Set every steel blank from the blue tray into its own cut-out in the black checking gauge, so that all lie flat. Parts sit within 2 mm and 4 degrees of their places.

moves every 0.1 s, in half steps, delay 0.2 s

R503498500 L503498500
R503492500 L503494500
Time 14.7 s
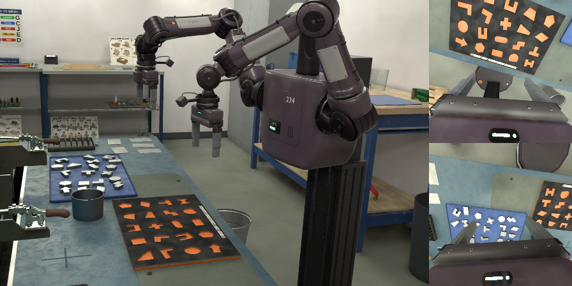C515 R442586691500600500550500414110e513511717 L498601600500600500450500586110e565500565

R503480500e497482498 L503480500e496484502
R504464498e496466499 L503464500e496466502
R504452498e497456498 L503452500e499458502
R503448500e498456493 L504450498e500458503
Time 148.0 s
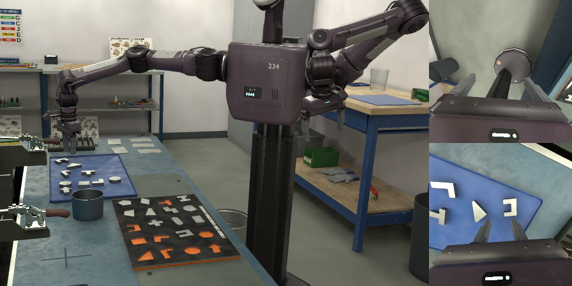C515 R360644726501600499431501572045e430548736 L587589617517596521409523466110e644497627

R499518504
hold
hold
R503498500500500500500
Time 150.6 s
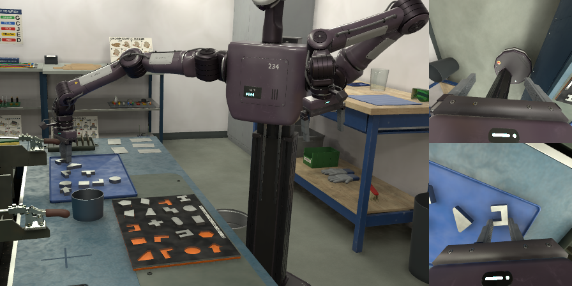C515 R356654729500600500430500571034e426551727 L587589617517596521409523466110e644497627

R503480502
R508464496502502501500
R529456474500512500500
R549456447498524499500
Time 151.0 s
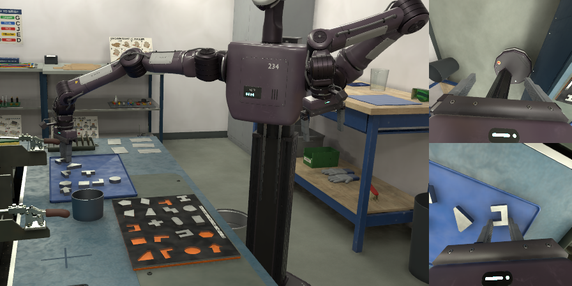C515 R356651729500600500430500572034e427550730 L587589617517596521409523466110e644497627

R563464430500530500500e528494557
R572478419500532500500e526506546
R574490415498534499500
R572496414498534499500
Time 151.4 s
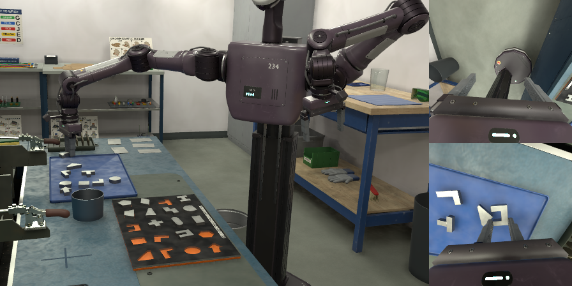C515 R365644719499600500442500581034e432548740 L588589617517596521409523466110e644497627

R573498417500534500500
R573498417500534500500
R571498420498534499500
R565498424498532499500
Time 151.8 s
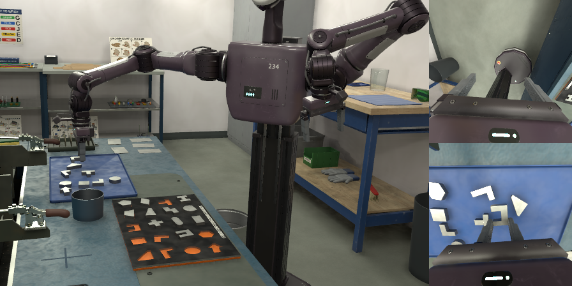C515 R383643698499600501468499595034e434549745 L587589617517596521409523466110e644497627

R565498424498530499500
R569498422500532500500
R572498419500534500500
R571496416500534500500
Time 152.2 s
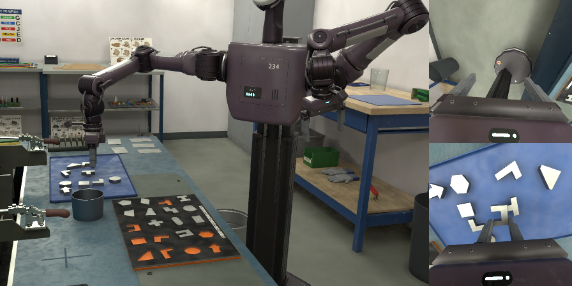C515 R398643681500600500492500600034e432549740 L587589617517596521409523466110e644497627

R572496414498534499500
R571498416498534499500
R570498415500534500500
R568498413500534500500
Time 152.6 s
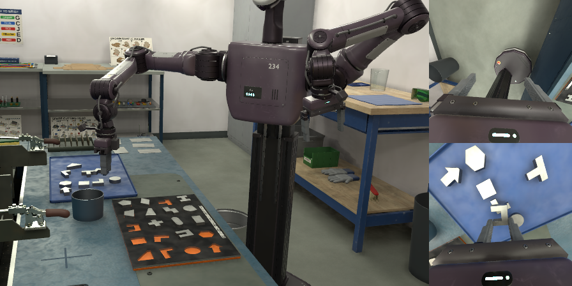C515 R414643662500600500518500598034e426549728 L587589617517596521409523466110e644497627

R568498411500534500500e478496407
R566496410500534500500e485492402
R563496410500536500500e494496399
R562496409500536500500e501500394
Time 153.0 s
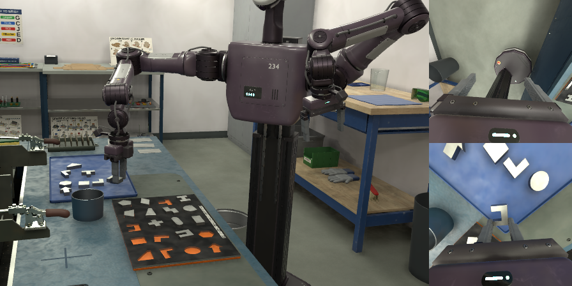C515 R427643645500600500539500592034e423549714 L587589617517596521409523466110e644497627

R558496406500534500500
R554496403497534500500
R547498401497534500500
R541498399500534500500e536504393
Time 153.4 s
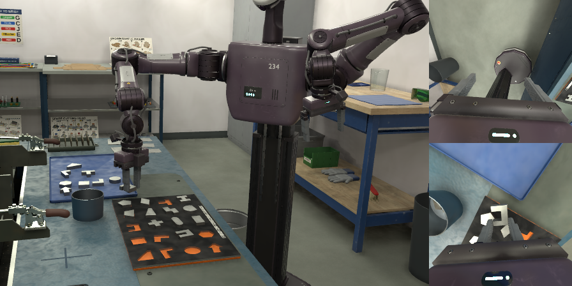C515 R441643624500600501562499578034e423549691 L588589617517596521409523466110e644497628

R530498398500534500500e545486391
R516498393499534502500e555482394
R506498390499534502500
R499502396499532502500
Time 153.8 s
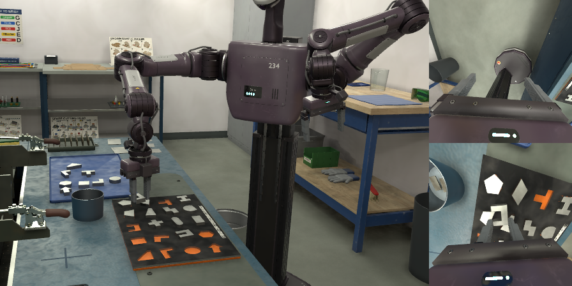C515 R450643602500600501581499559034e431549668 L588589617517596521409523466110e644496627

R498510412497528500500
R500516433498524499500
R500520463500514500500
R498520489
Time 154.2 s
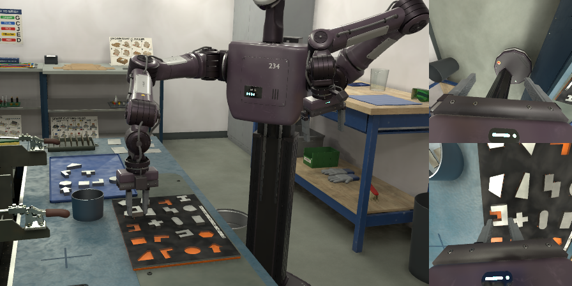C515 R451644578500600500593500538034e446551648 L588589617517596521409523466110e645496627

R496512502499500502500
hold
hold
hold
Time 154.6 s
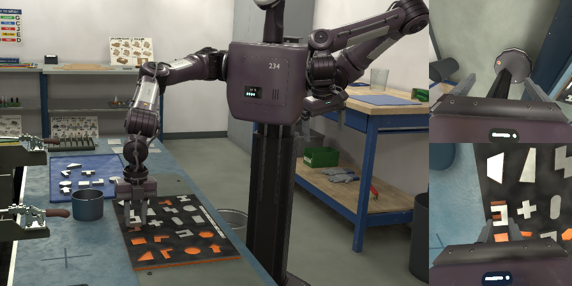C515 R450649573500600500595500532034e453554643 L588589617517596521409523466110e645497628

hold
hold
hold
R499498504
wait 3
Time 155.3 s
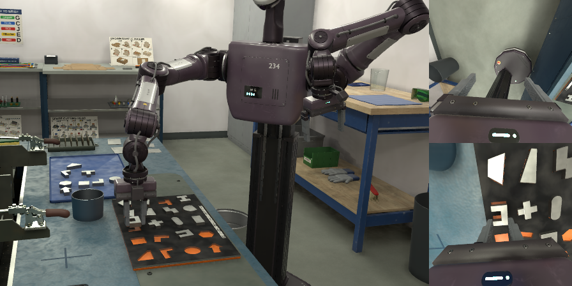C515 R450649573500600500595500532034e453554643 L588589617517596521409523466110e645497627

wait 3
R501504506
R501512506500502500500
R499514504
R500512503
R502510504
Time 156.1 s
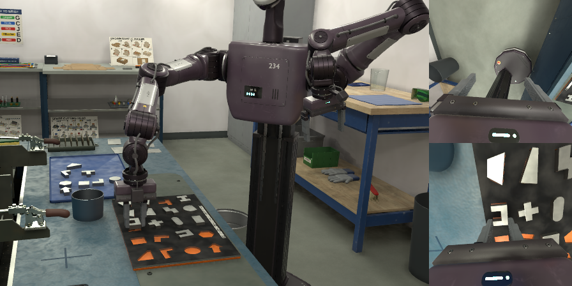C515 R450651573500600500595500531034e453556643 L588589617517596521409523466110e645497627

R502508504
hold
hold
hold
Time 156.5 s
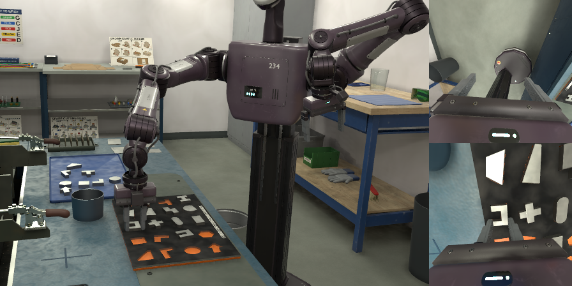C515 R450653573500600500595500531034e454557643 L588589617517596521409523466110e645496627

R499502504500500500510
R499502504500500500508
hold
hold
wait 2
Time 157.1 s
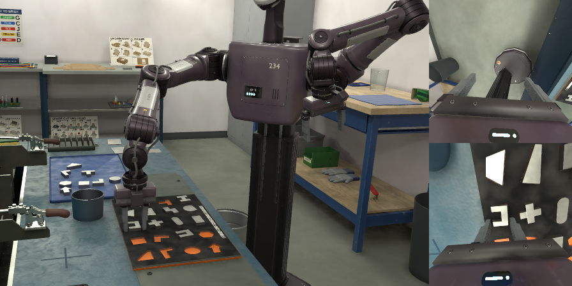C515 R450653574500600500595500531044e454557643 L588589617517596521409523466110e645497627

hold
hold
R500482503
R501466508500498500497
R498456536500488500500
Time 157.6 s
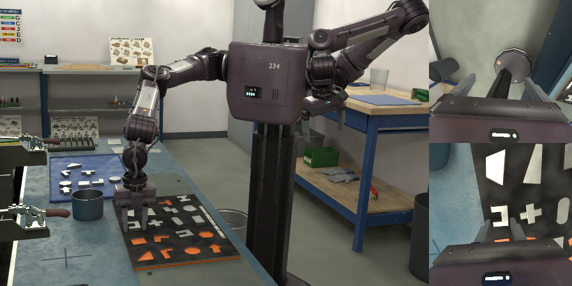C515 R450652574500600500595500531042e454556643 L588589617517596521409523466110e645497627

R496456566500478500500e433462558
R494466590498470499500e425466576
R494484607501466498496e433480585
R488494608501466498500e443488585
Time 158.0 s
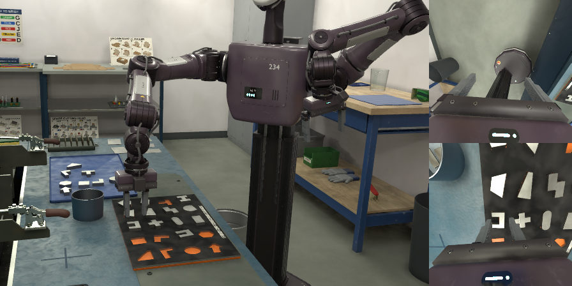C515 R449644586499600499589501545039e440549655 L588589617517596521409523466110e645497628

R484500607501466498500e452488586
R476498604500466500500e461490588
R466500604502466501496
R461498601503466500500
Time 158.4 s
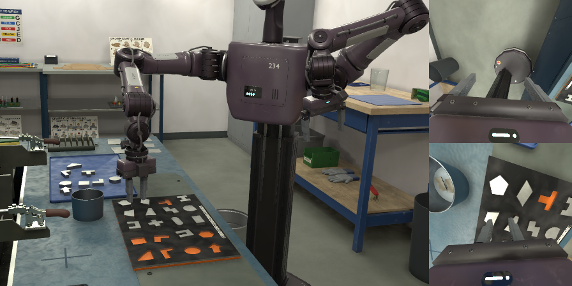C515 R445643609500600499574501567035e427546676 L588589617517596521409523466110e644497627

R457500600501466498497
R454500597500466500500
R450500595500466500500
R449498594500466500500
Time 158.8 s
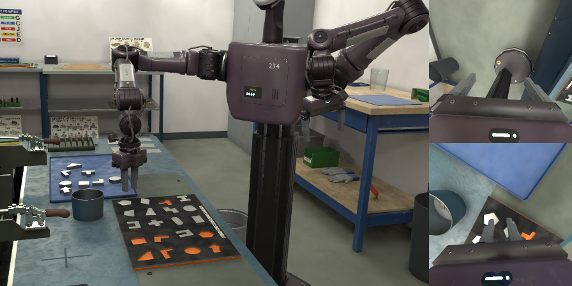C515 R436643628500600500557500582028e423546692 L588589617517596521409523466110e645497627

R447498593502466501497
R446498592502466501500
R444498590500466500500
R444498590500466500500
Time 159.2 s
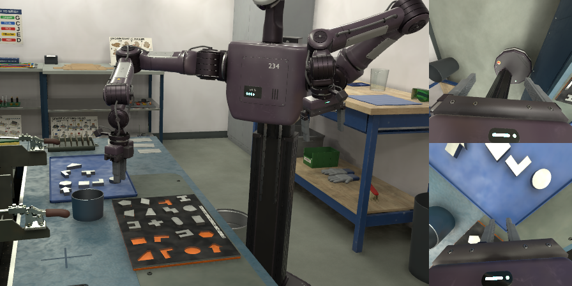C515 R422643651500600500530500595025e424548720 L587589617517596521409523466110e644497627

R444498590502466501500e530514571
R444500590502466501500e532518565
R445500589500464500500e529510556
R444500590500464500500e526496546
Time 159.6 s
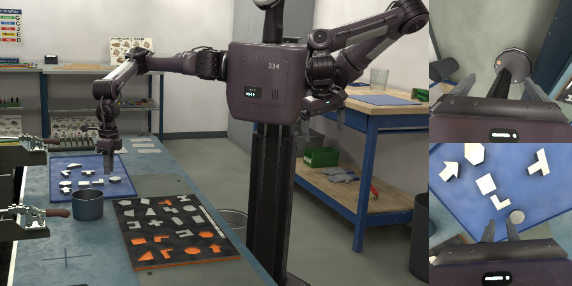C515 R411643668500600500508500600025e429550734 L587589617517596521409523466110e644497627

R444504590502466501500e521490535
R448508581500468503500e517486527
R457514570499472502500
R471522546500482500500
